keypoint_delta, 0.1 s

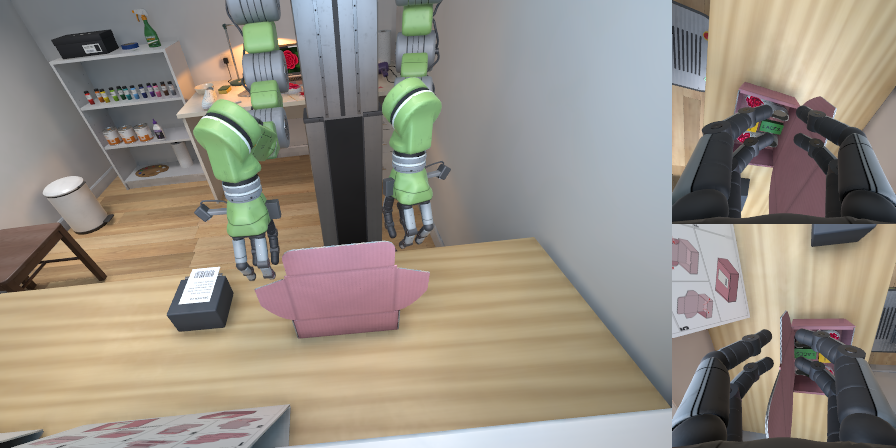R -177 435 411, 0 99 -15, -2 15 99, 25, tips 19 -21 147, 18 21 147, -18 21 146, -18 -21 147. L 104 452 490, -1 99 -14, 36 -13 -92, 26, tips 18 21 147, 18 -21 147, -18 -20 147, -18 20 146. Base. Camera 683, -6 64 77, 100 9 0

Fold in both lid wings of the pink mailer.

R498498491503499496501501495t500500500i500500500m500501500r500500500 L512487463495497489512501502t500500500i500500500m500499500r500501500 B500500500
